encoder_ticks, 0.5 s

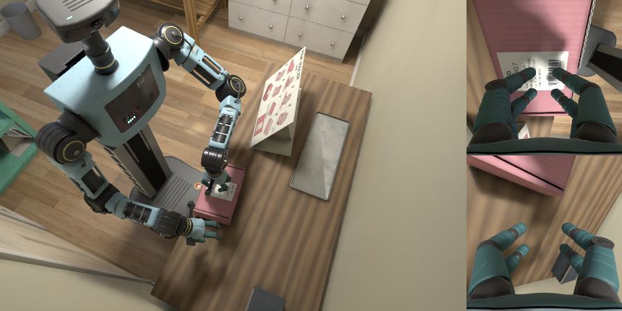R joints 4 10 -5 114 24 -89 -22, 493 -180 120, 42 28 -86, 71 49 50, 49, tips 19 -33 131, 19 33 131, -19 33 131, -19 -33 131. L joints 54 15 -75 95 55 -96 87, 405 -3 106, -1 0 -100, -97 -25 0, 22, tips 19 19 131, 19 -20 131, -19 -19 132, -19 19 131. Torso joints 778. Base. Camera 668 -311 1113, -24 40 -89, 85 53 0
2095,2164,1993,3345,2317,1038,1797,49,19,-33,131,19,33,131,-19,33,131,-19,-33,131,2657,2219,1195,3125,2677,952,3042,22,19,19,131,19,-20,131,-19,-19,132,-19,19,131,778,0,0,2048

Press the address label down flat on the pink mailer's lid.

2089,2164,1992,3354,2316,1036,1800,49,19,-33,131,19,33,131,-19,33,131,-19,-33,131,2657,2217,1194,3124,2677,952,3044,22,19,19,131,19,-20,131,-19,-19,132,-19,19,131,778,0,0,2048
